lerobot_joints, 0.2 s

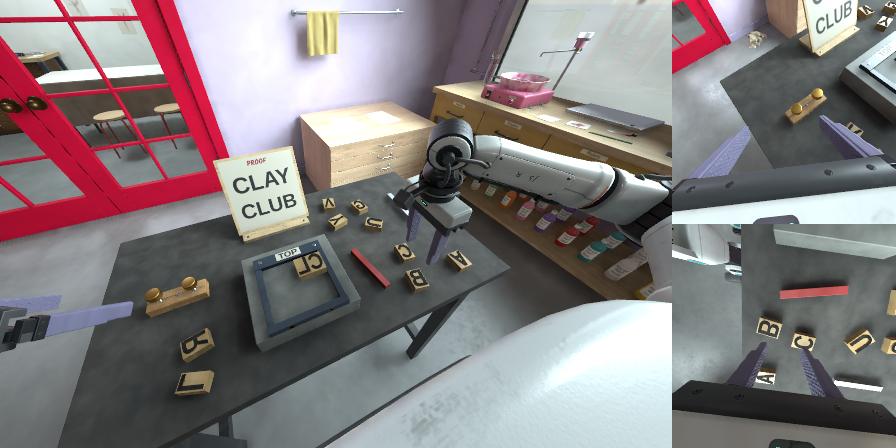R joints 57 72 -53 122 -100 104 -43, 368 -362 87, -1 -12 -99, 100 -3 0, 64. L joints 25 62 -15 121 -110 78 7, 490 284 122, 50 -29 -82, -50 -86 0, 128. Torso joints 363. Base. Camera 144 -35 496, 65 -30 -70, -42 -91 0
{"right_j1.pos": 57.0, "right_j2.pos": 71.9, "right_j3.pos": -53.4, "right_j4.pos": 121.7, "right_j5.pos": -100.4, "right_j6.pos": 104.4, "right_j7.pos": -43.0, "right_grip.pos": 50, "left_j1.pos": 24.8, "left_j2.pos": 62.3, "left_j3.pos": -14.7, "left_j4.pos": 121.4, "left_j5.pos": -110.5, "left_j6.pos": 78.2, "left_j7.pos": 6.8, "left_grip.pos": 100, "t1.pos": 363.3, "forward.pos": 0.0, "left.pos": 0.0, "turn_left.pos": 0.0}

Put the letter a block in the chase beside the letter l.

{"right_j1.pos": 54.6, "right_j2.pos": 78.5, "right_j3.pos": -55.2, "right_j4.pos": 123.5, "right_j5.pos": -106.7, "right_j6.pos": 104.5, "right_j7.pos": -46.6, "right_grip.pos": 50, "left_j1.pos": 24.9, "left_j2.pos": 62.3, "left_j3.pos": -14.7, "left_j4.pos": 121.4, "left_j5.pos": -110.5, "left_j6.pos": 78.3, "left_j7.pos": 6.9, "left_grip.pos": 100, "t1.pos": 363.3, "forward.pos": -0.1, "left.pos": 0.1, "turn_left.pos": 0.0}
